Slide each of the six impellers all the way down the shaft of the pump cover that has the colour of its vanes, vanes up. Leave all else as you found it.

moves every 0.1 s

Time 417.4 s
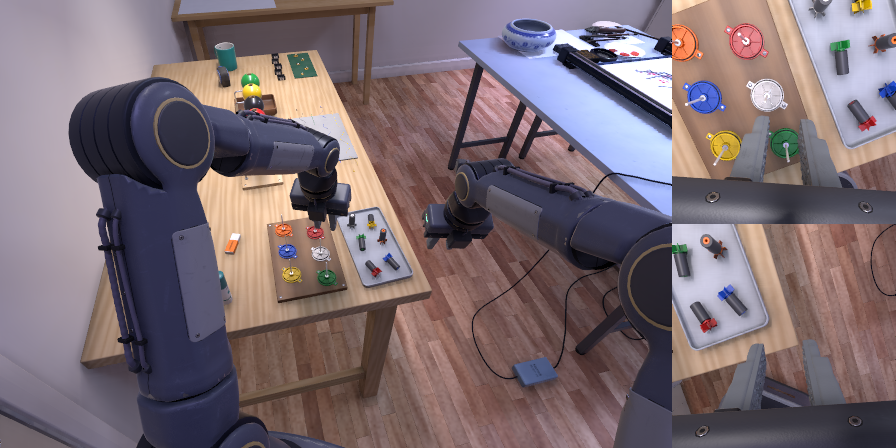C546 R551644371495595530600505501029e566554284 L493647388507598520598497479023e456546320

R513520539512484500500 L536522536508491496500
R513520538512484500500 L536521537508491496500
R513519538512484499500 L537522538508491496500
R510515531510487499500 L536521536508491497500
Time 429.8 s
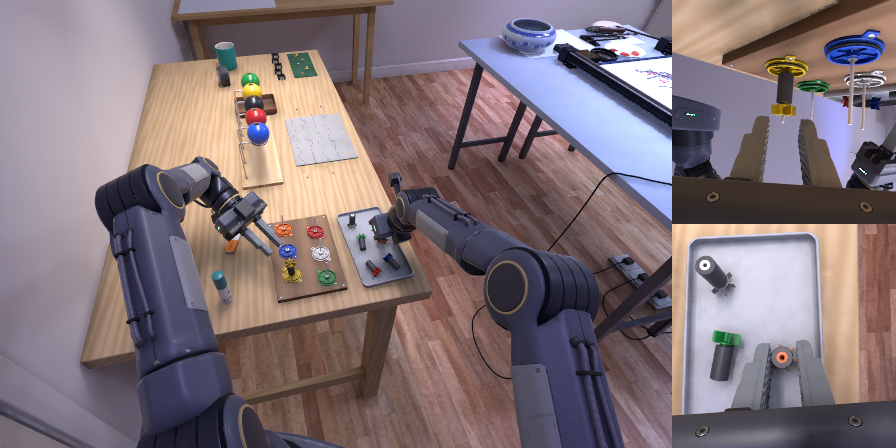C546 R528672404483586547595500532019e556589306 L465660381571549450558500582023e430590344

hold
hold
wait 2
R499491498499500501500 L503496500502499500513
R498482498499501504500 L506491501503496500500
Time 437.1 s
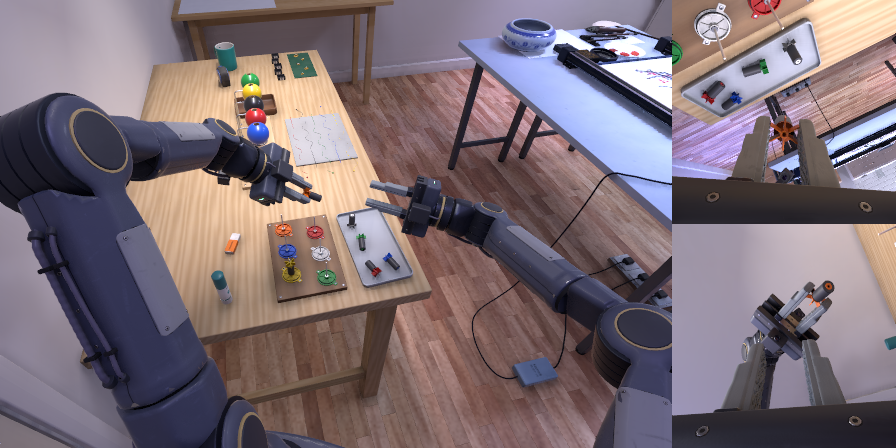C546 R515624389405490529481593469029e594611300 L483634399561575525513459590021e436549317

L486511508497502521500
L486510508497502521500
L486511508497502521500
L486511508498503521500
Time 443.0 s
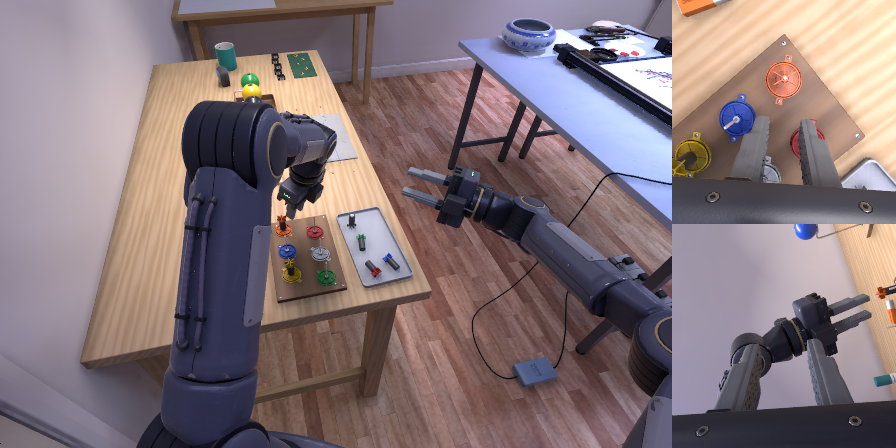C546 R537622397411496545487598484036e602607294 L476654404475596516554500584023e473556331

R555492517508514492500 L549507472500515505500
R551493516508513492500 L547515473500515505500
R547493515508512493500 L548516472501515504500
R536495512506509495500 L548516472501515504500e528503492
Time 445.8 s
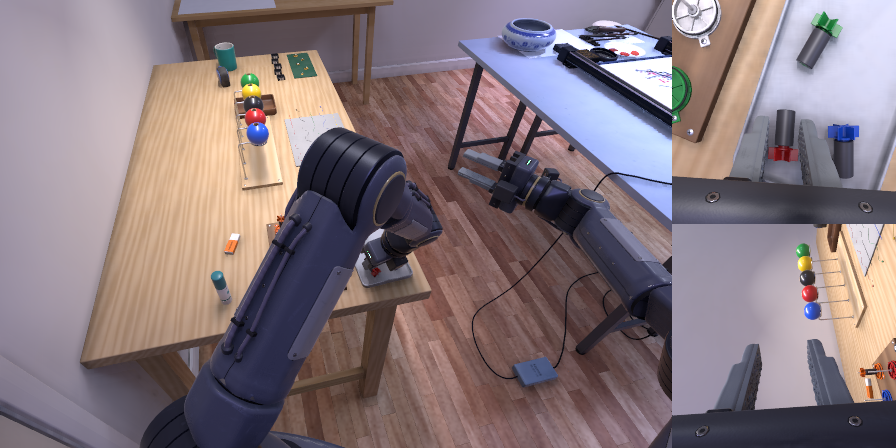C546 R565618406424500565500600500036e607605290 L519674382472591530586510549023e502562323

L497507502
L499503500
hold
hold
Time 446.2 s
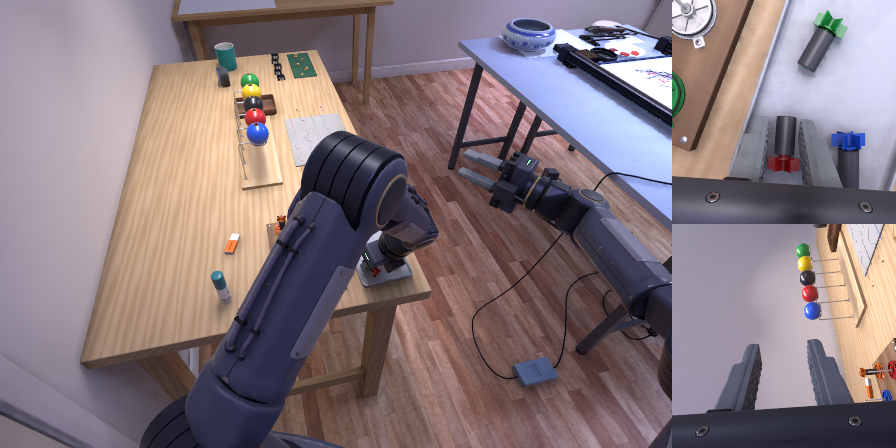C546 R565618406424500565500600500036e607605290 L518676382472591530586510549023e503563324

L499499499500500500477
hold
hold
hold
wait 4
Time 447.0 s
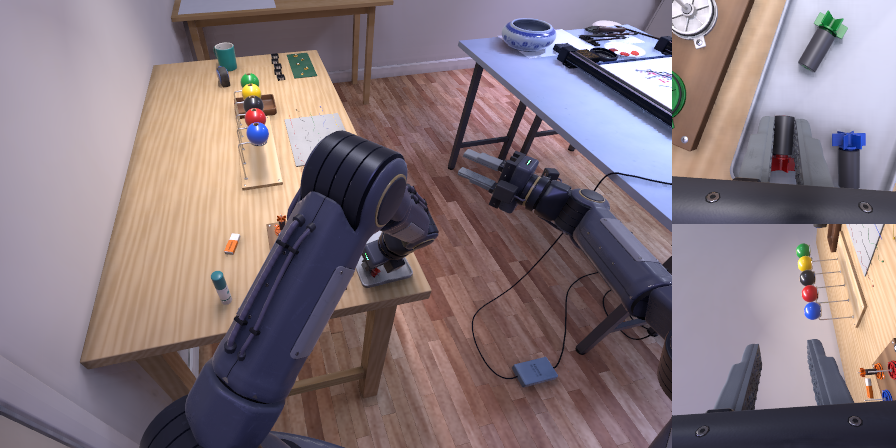C546 R565618406424500565500600500036e607605290 L518676382472591530586510549015e503563324

L499491500499501501500
L498484501498503502500
L495483503495507504500
L493488504493511507500
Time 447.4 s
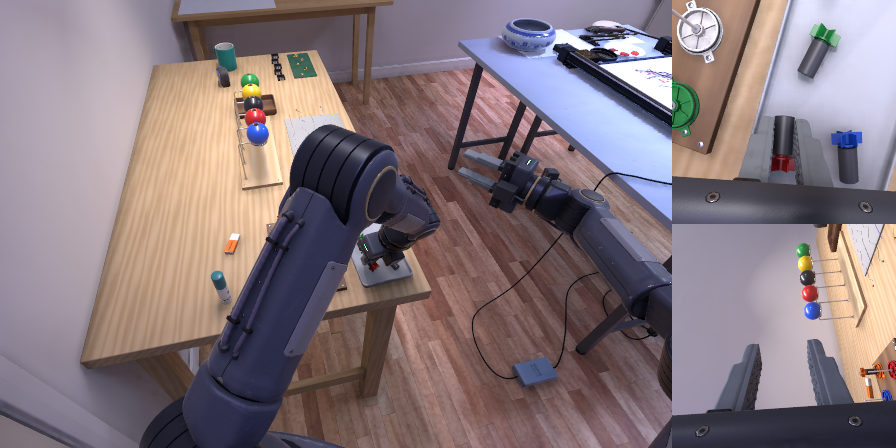C546 R565618406424500565500600500036e607605290 L517671384470591528589516543015e500561324

L491492505491513508500
L491494506490514509500
L490495506490515510500
L491495506490515510500
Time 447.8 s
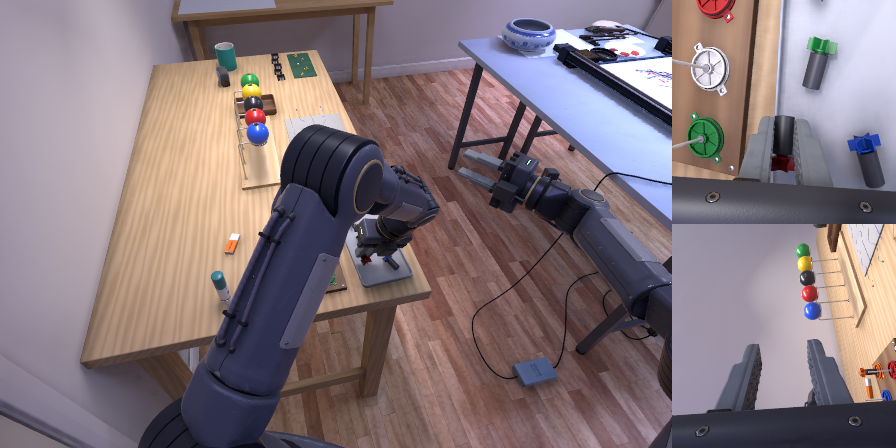C546 R565618406424500565500600500036e607605290 L513669386463590522592533520015e497563328

L491495506490515509500
L490495506490514509500
L490495506490515509500
L491494505490515510500
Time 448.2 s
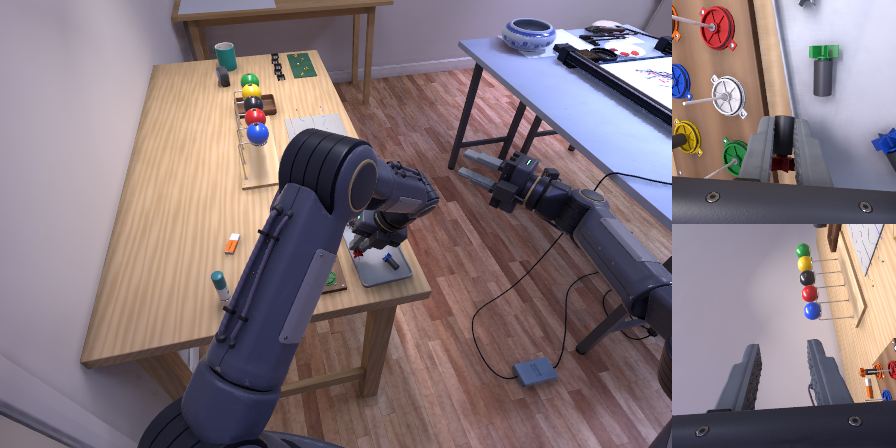C546 R565618406424500565500600500036e607605290 L510667389456588518589546495015e496566331

L490494506490515510500
L491495506490515510500
L490495506490515509500
L491495506490514509500
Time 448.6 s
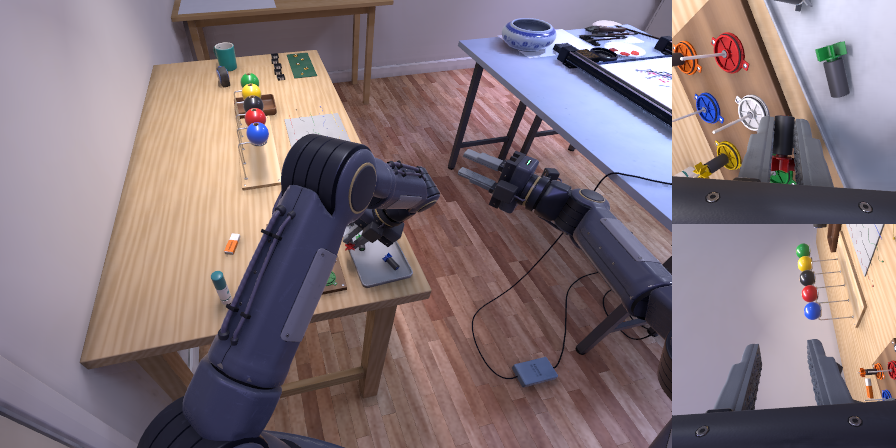C546 R565618406424500565500600500036e607605290 L506665392447584516578555470015e496569333

L490494506490514509500
L491495506490514510500
L490494506490515510500
L490495505490515509500
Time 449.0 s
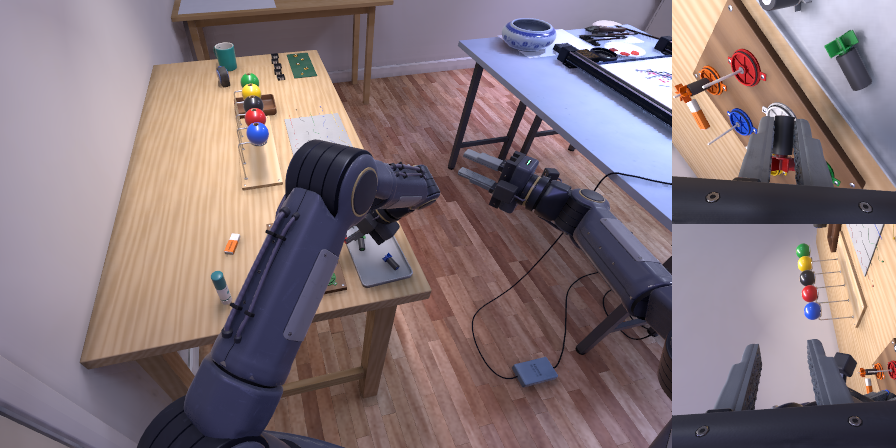C546 R565618406424500565500600500036e607605290 L502663394439578515561558447015e497573335

L490495506491515509500
L491495506490515510500
L491494506490515510500
L491494506490515509500e498506505
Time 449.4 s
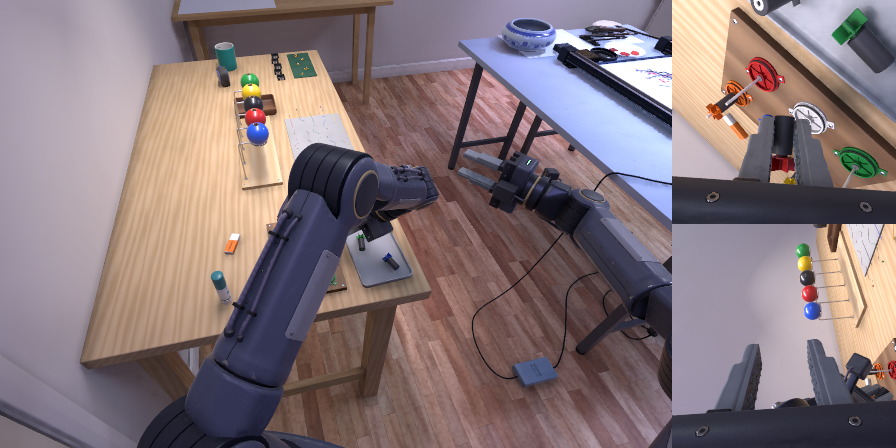C546 R565618406424500565500600500036e607605290 L499662397433572518540556427015e497574336

L490494506490515509500
L490495506490514509500
L490495506490515510500
L491495506490515510500
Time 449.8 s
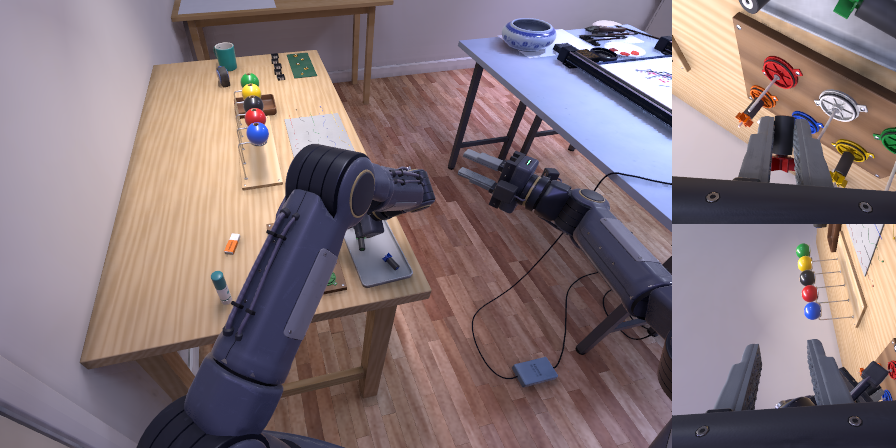C546 R565618406424500565500600500036e607605290 L495660400428565523516548414015e496575337

L491494506490515509500
L491494506490515509500
L490494506490515509500
L491495506490514509500
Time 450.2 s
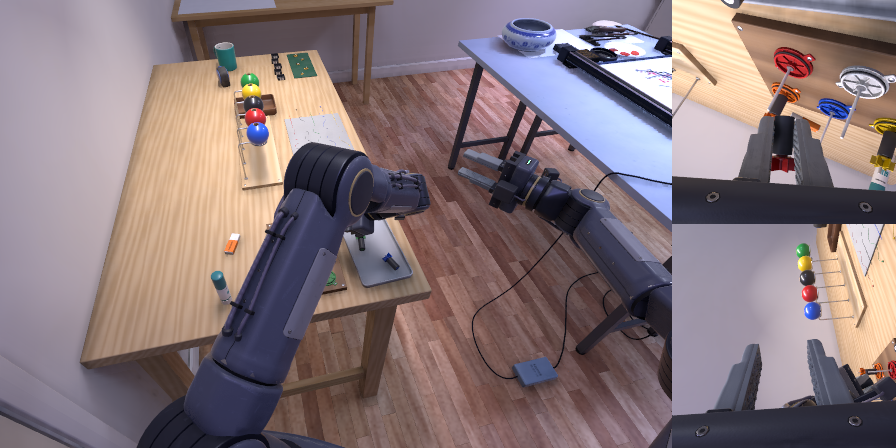C546 R565618406424500565500600500036e607605290 L491658403425560530491535407015e496575337

L491495506490514509500
L491495506490515510500
L491494506490515510500
L491494506490515509500
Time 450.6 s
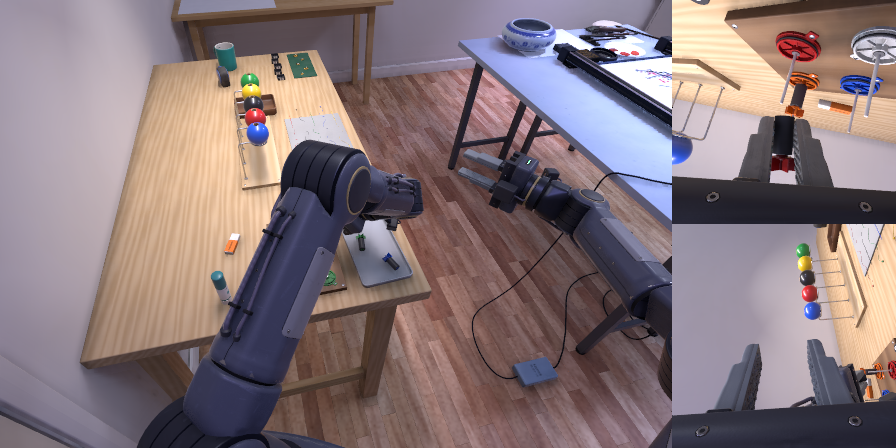C546 R565618406424500565500600500036e607605290 L488656406425554537468519407015e495574337

L491494506490515509500
L491495506491514509500
L493497505493512507500
L494499503494509505500
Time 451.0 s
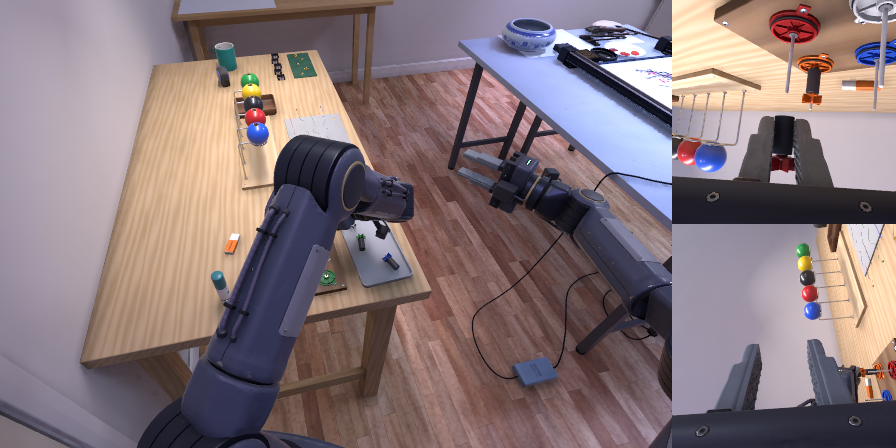C546 R565618406424500565500600500036e607605290 L485655408426551545449503414015e493571336

L496503501496505503500
L499506500
hold
L500501499
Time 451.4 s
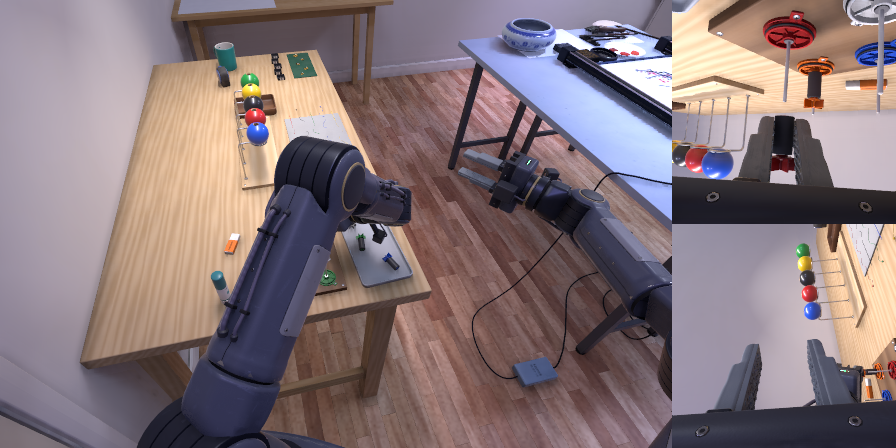C546 R565618406424500565500600500036e607605290 L484657409427550545447500415015e493572337

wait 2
L501501499
L502503499
L501505499500501501500
L500505499
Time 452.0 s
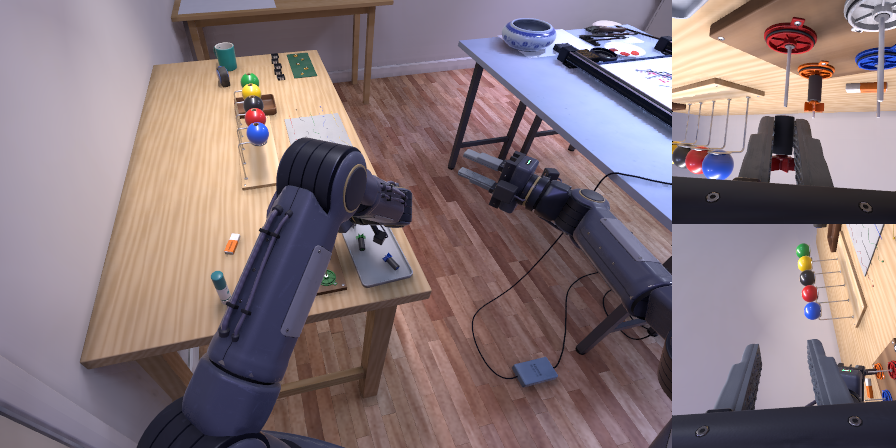C546 R565618406424500565500600500036e607605290 L485658409427550546447500415015e494573337

L500506499500500500500
L500506499
hold
hold
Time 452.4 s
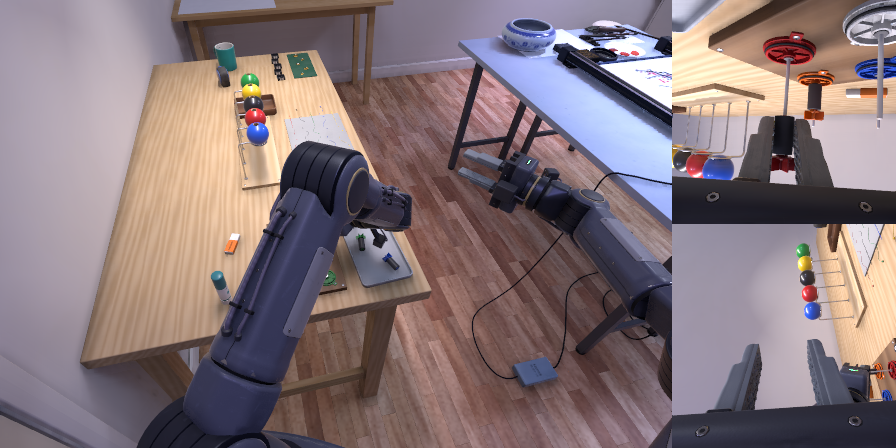C546 R565618406424500565500600500036e607605290 L485660409427550546447499415015e495575337

hold
L499501499
L499504499
L499509499
L499513499
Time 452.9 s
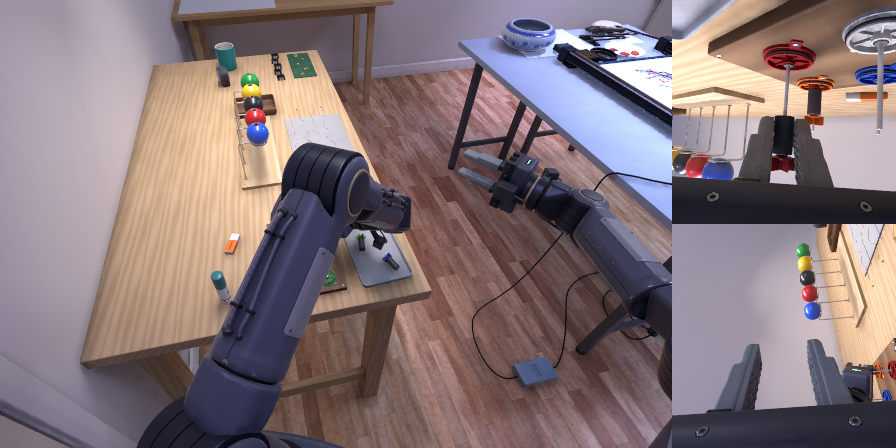C546 R565618406424500565500600500036e607605290 L485661409427550546447500415015e495576338

L499515499
L499516499
L499516499
L499515499
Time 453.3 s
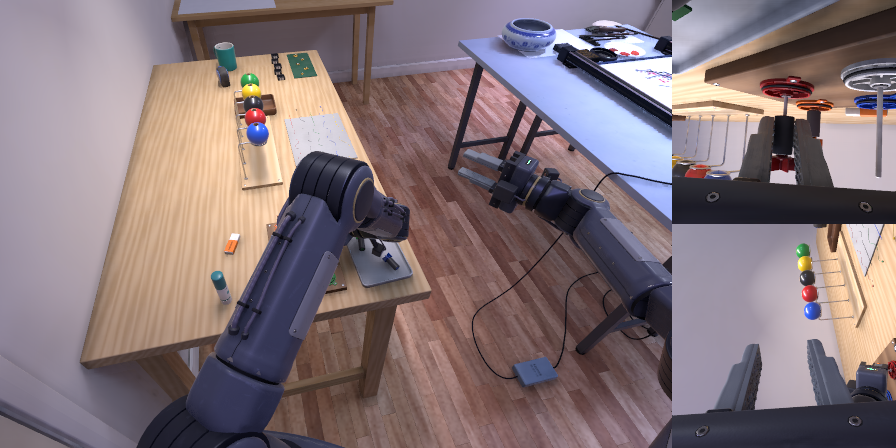C546 R565618406424500565500600500036e607605290 L485669409426550546447500415015e497580340

L499511499
L499507499
hold
hold
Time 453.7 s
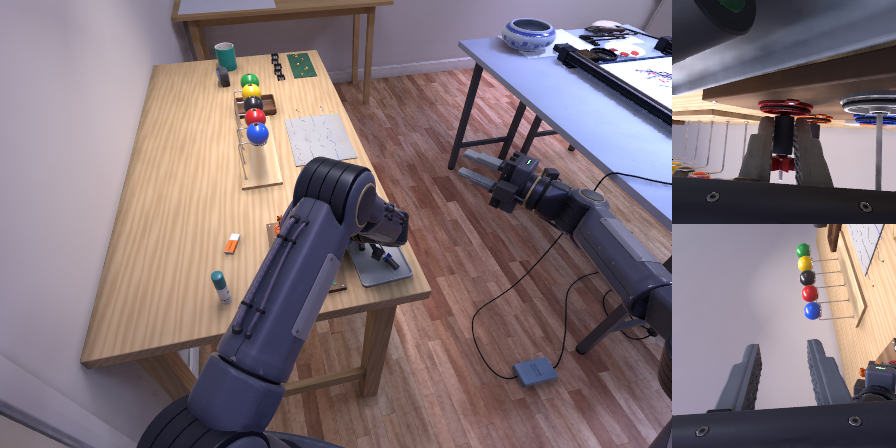C546 R565618406424500565500600500036e607605290 L485672409426550546447500415015e498583340

hold
L499501499500500500510
L499501499500500500508
hold
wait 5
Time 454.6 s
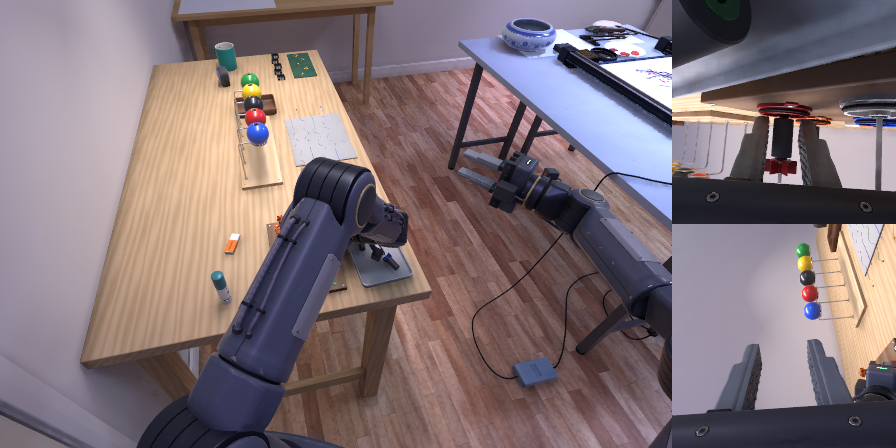C546 R565618406424500565500600500036e607605290 L485672409426550546447500415023e498583340

hold
hold
L501499499
hold
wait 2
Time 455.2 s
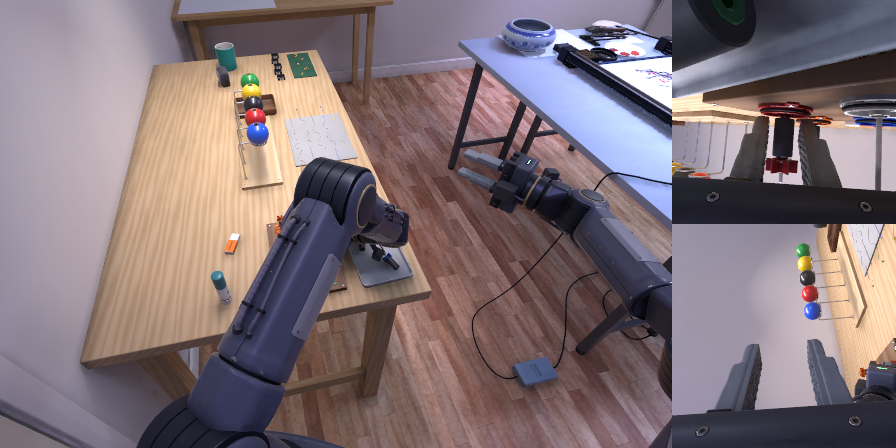C546 R565618406424500565500600500036e607605290 L485672409426550546447500415023e498583340

R497502498500500498493 L504493496
R493505497500499494500 L509485493500500500513
R487510495499498489500 L510474491500499499500
R482515495498497485500 L506469491499498497500
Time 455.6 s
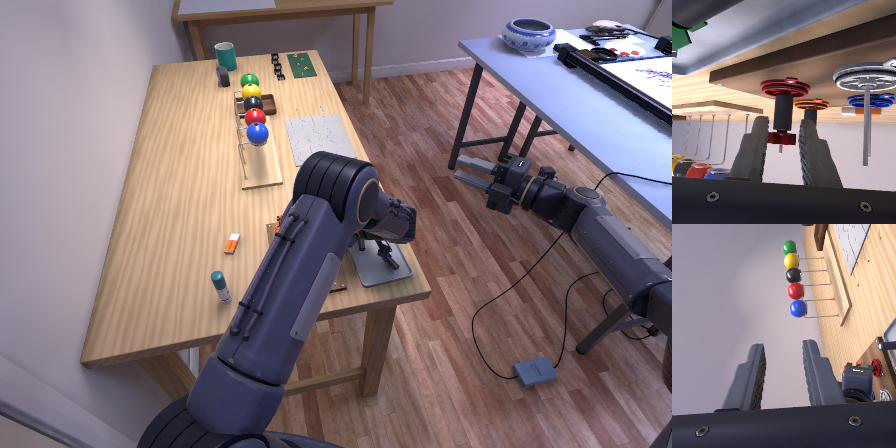C546 R561621405423509564510599499029e606603290 L488665406427551545448500415031e498579338

R479519494497496482500 L501469490498494494500
R478520494497496481500 L497474487496490491500e480480497
R479520494497496481500 L495478484495488489500e476482499
R478520493497496481500 L494480482495487488500
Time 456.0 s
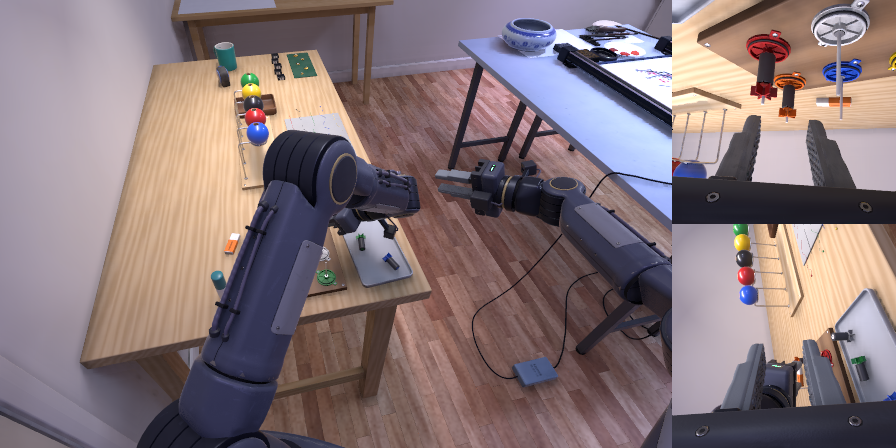C546 R553630403425532558536593496029e602596292 L487655401429562532459501409036e491569336

R479520493497496481500 L494480482494486487500
R479520493497496481500 L494480482494485487500
R479520494497496481500 L495480482494486487500
R478520494498496481500 L495481481494486487500
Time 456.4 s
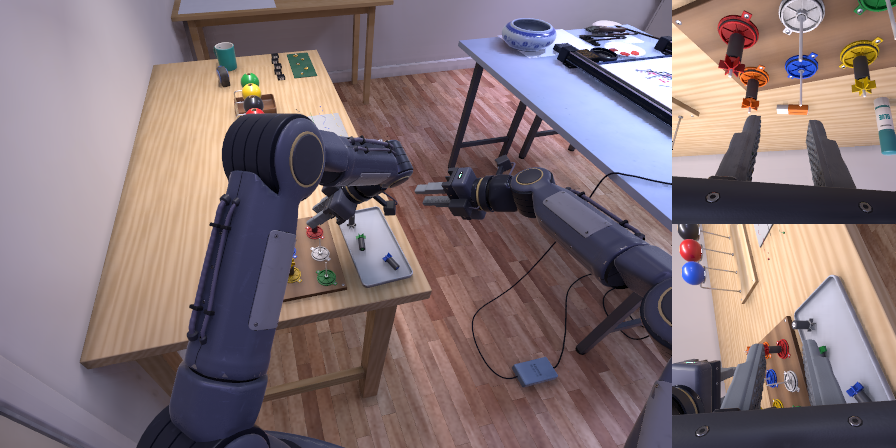C546 R544639401433553552560580495029e594588294 L485647394437577513479499402036e481562334

R478520493498496480500 L495480481494486486500
R479520493497496480500 L495480481494486487500
R479519494497496481500 L495480481495486487500
R478520494497496481500 L495480481494485487500
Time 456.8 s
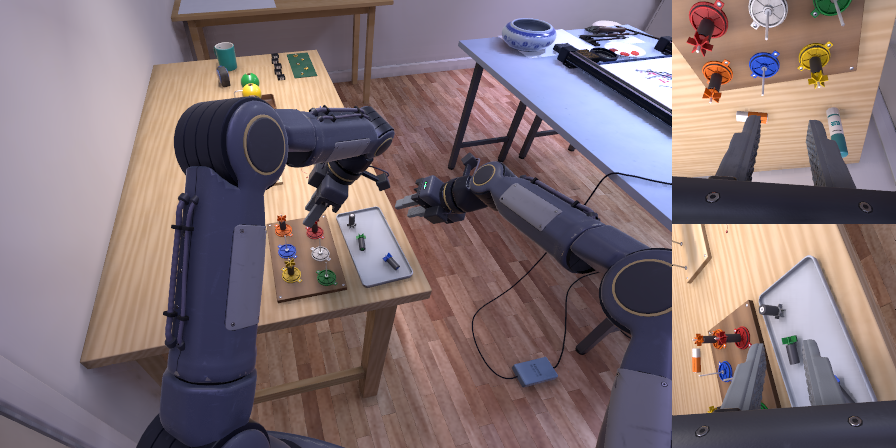C546 R535647399448571546580561497029e582581298 L484639386453588495498494400036e471556330

R479520493497496481500 L495480481494485487500
R479520493497496480500 L495479481494486487500
R479520493497496481500 L496480481494486487500
R479520493498496481500 L496480481494486487500
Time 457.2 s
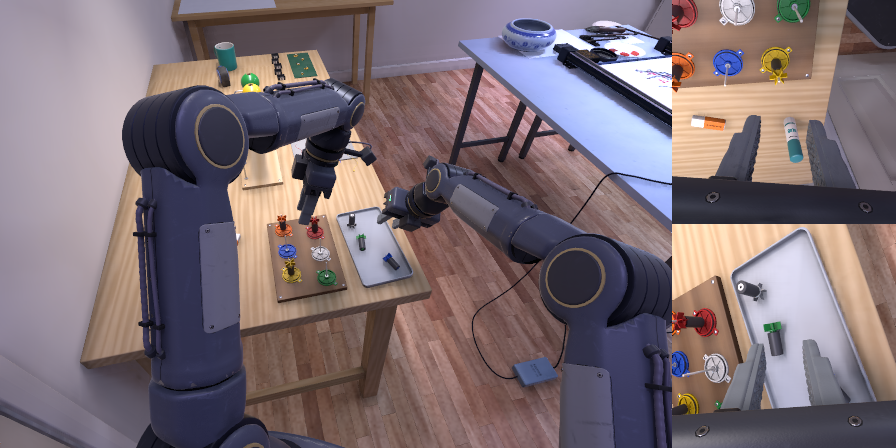C546 R527656397466585540593537500029e566578301 L482631379472594480516484403036e462551326

R480520494498496481500 L496480482494486487500
R480519494498496481500 L496480481495486487500
R480519493497497481500 L496480482495486487500
R481518493497497482500 L496481483495487488500
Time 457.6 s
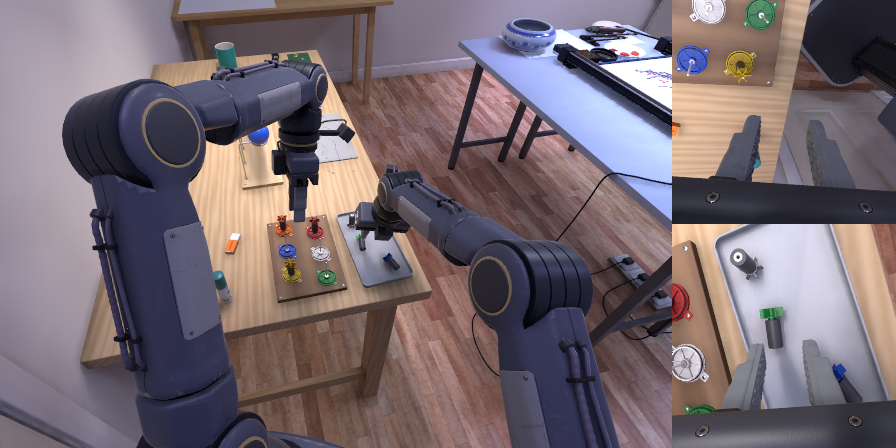C546 R519664395489593536599510504029e548580303 L480623372495595469530472409036e453547321

R486513495498498487500 L498486487496491491500
R493508497499498492500 L499491491497494494500
R498503498500499496500 L500495495
L500498497
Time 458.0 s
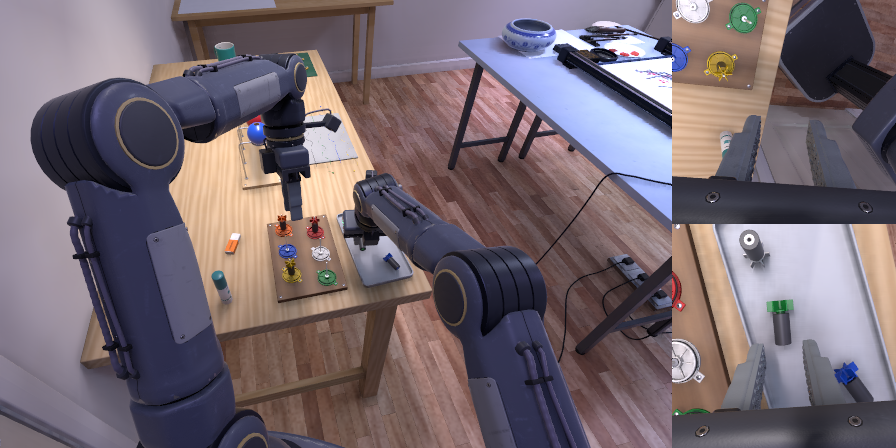C546 R516667394498594534600500506029e539584304 L479620369505594466535467412036e450546318

L501499498500500500500
hold
hold
R499502499
R499505500
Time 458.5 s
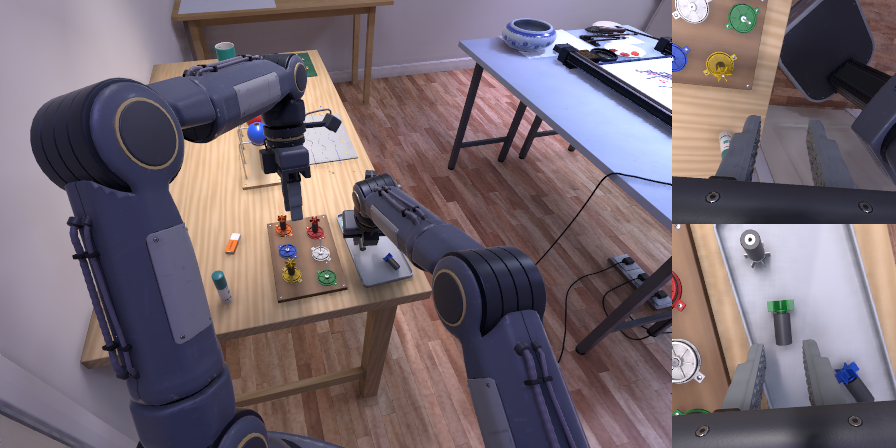C546 R515668394498594534600500506029e539584304 L479620369505594466535466412036e449546318

R499510502
R500513504
R500515504
R500516504
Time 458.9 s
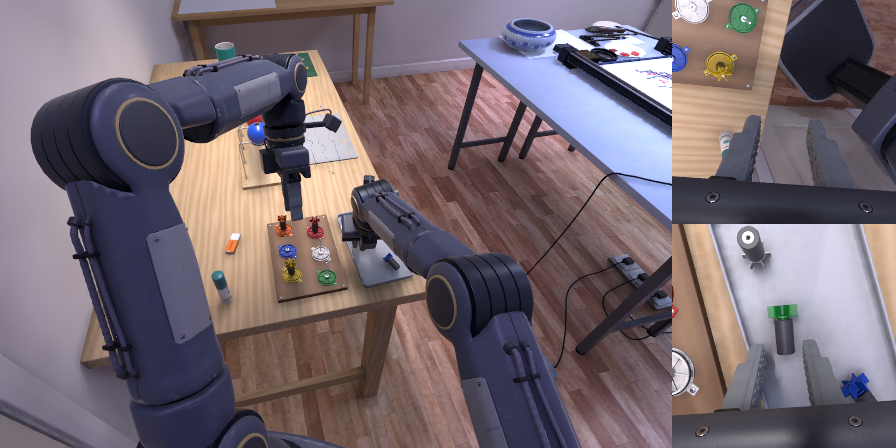C546 R515673396498594534600500506029e538590305 L479620369505594466535467412036e450546318

R500512503
R501507502
hold
hold
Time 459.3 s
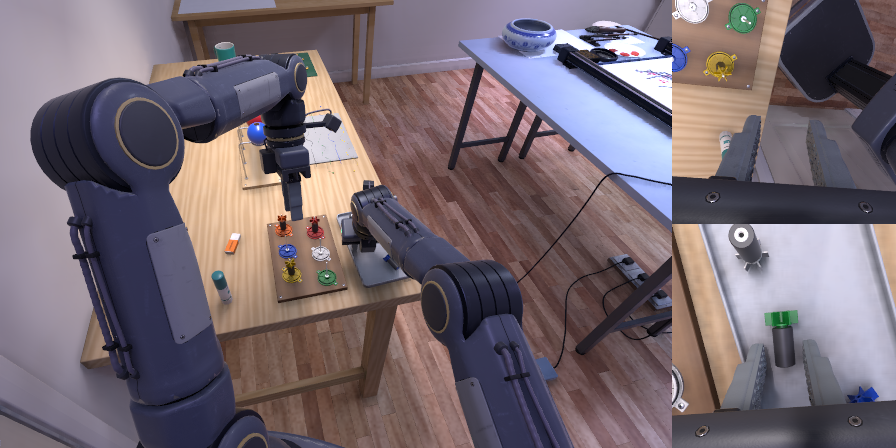C546 R515677397498594534600500506029e538594306 L479620369505594466535467412036e450546318

hold
R500499499501499500471
hold
hold
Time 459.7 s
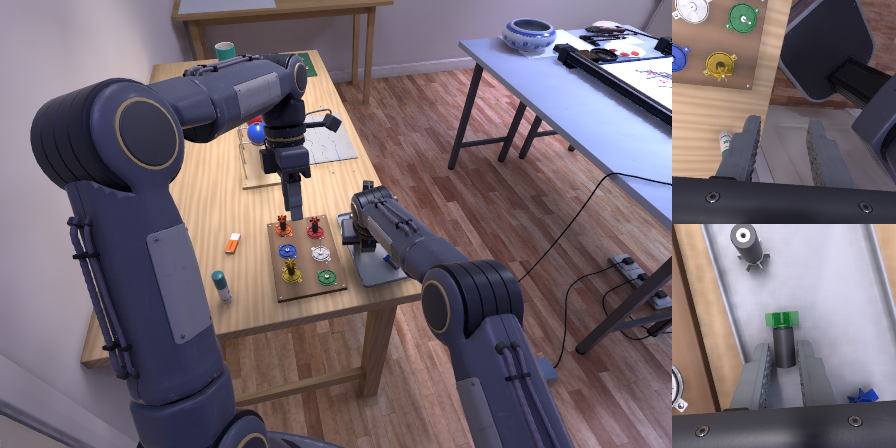C546 R515677397498594535600500507016e538594306 L479620369505594466535467412036e450546318

hold
hold
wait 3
R500489497500499501500 L508498501499498498500
R499480496501497503500 L518497504498496496500
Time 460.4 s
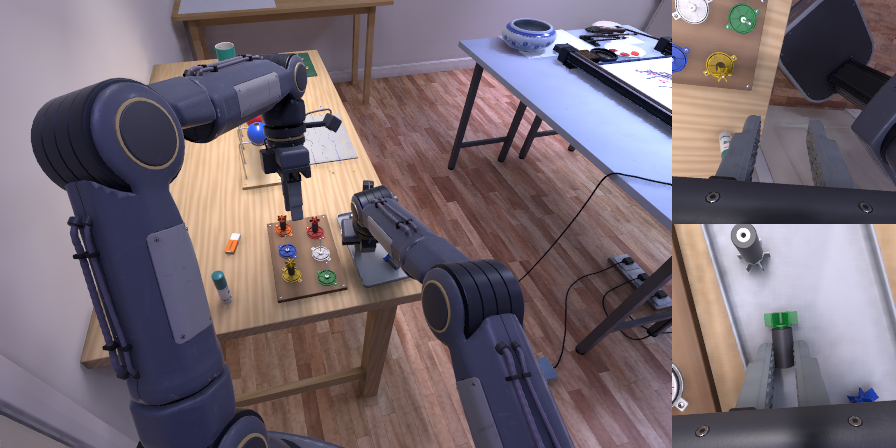C546 R515676397497594535600500508015e538593306 L480620369506594466535466413036e450546318

R498476494504493506500 L533496508497493494500
R497479491505490508500 L543496511497491492500
R496480489506487510500 L539496509497492493500
R495481488506486512500 L527497506497494495500
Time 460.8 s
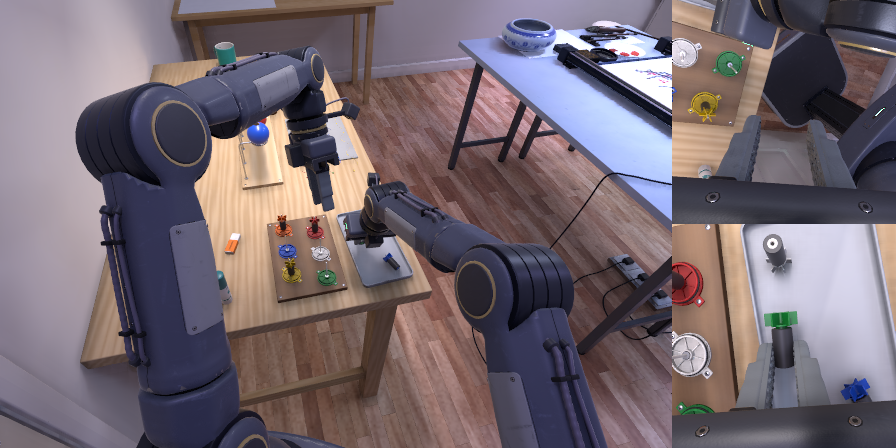C546 R514668395486591539598508518015e547581303 L493619373517591463540459418036e454550324

R494481487507485513500 L514498502499496497500
R494481487507485512500
R494480487507485512500
R494481487507485512500
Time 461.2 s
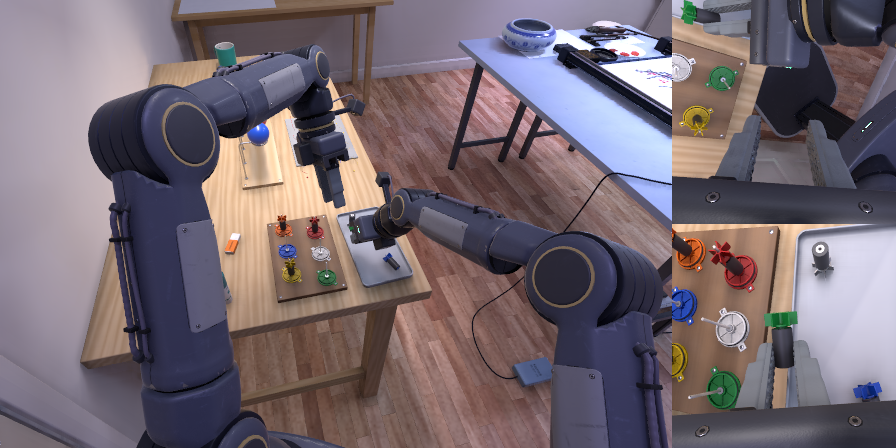C546 R511660389459581542588522542015e564577301 L498618375522590462543456421036e455551325

R495481488507485512500 L500499499
R495481488507485512500
R495481488507485512500
R494481487507485512500e538528497
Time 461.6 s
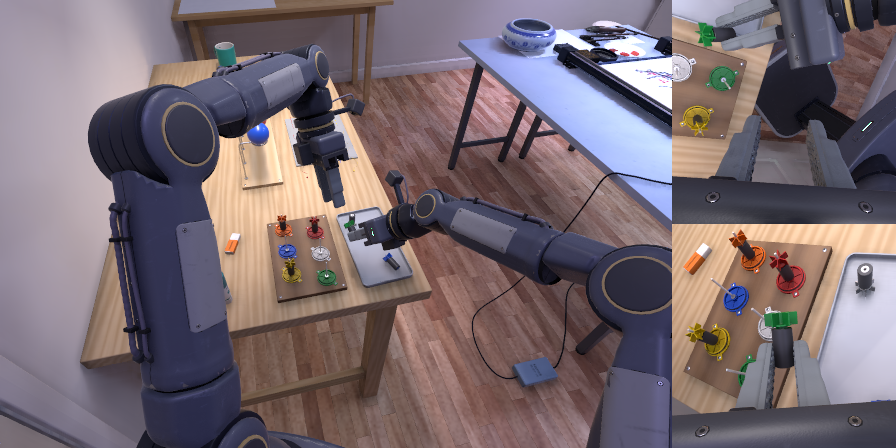C546 R508653386441570539575529560015e581582299 L498618375522590462542456421036e455551325

R495481487507485512500e533530498
R495481487507485512500
R495481487507485513500
R494481487507485513500
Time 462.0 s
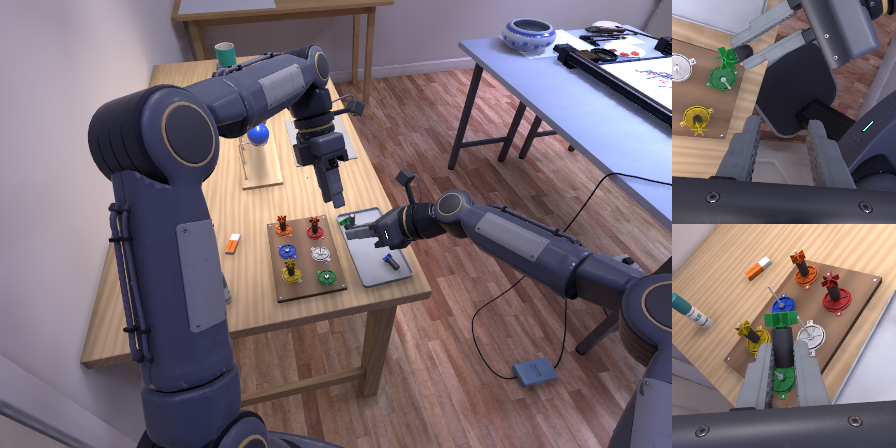C546 R506645380420553530552534579015e593594298 L498618375522590462542456421036e455551325

R494481488507485512500
R494480488507485512500
R495481487507485512500
R495481486507485512500
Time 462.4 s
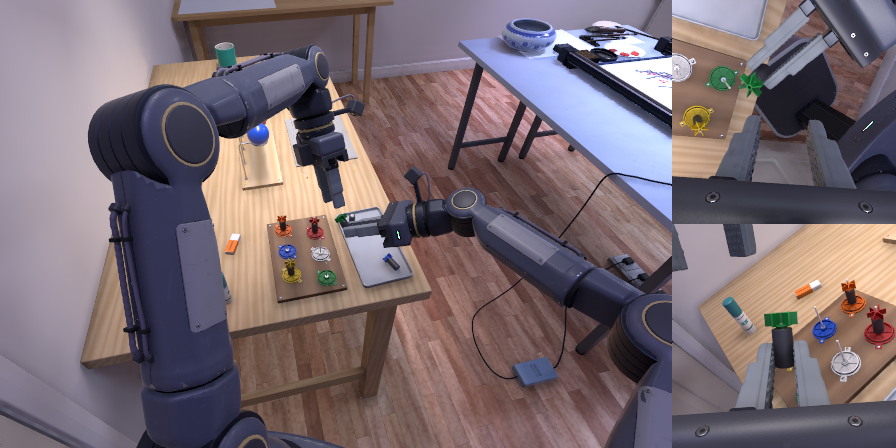C546 R504638376409538518531532589015e596605298 L498618375522590462542456421036e455551325

R495482487507486511500
R495483488506487510500
R496487491505490508500
R497491493503493506500
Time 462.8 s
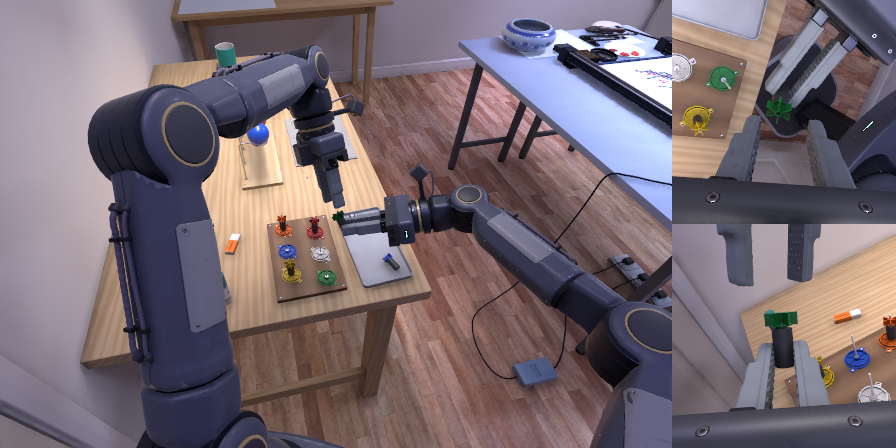C546 R502631371402522501507526596015e593612300 L498618375522590462542456421036e455551325

R499495496
hold
hold
hold
